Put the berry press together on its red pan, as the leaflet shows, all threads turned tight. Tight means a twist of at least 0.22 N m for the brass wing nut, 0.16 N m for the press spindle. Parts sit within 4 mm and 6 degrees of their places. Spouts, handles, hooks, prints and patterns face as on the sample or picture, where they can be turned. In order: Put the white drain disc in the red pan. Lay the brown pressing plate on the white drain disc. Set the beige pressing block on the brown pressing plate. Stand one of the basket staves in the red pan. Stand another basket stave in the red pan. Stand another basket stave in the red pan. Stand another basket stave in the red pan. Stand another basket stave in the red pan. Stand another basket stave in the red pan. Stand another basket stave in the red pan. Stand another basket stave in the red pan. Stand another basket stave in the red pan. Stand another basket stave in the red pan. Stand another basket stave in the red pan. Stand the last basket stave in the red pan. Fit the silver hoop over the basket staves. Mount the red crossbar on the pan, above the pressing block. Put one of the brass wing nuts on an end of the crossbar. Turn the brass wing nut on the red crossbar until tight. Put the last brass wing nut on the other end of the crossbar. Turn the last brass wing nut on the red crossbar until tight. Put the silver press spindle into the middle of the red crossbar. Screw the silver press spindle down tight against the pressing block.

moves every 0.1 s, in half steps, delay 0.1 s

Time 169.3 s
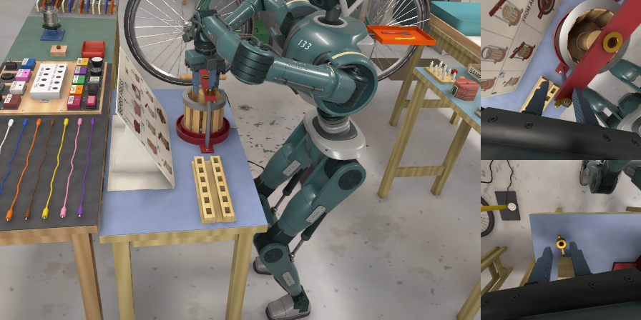C536 R493712654500600500539500408030e539635709 L487667561500600501585500553041e517609492

L512500495
L506500502
L501500498
hold
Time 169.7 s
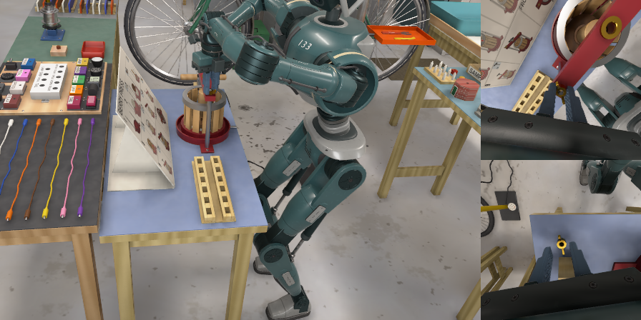C536 R493712654500600500539500408030e539635710 L491667560500600501583500556016e518608490

hold
L500502500500532500500
L500502500500564500500
L500500500500578500500
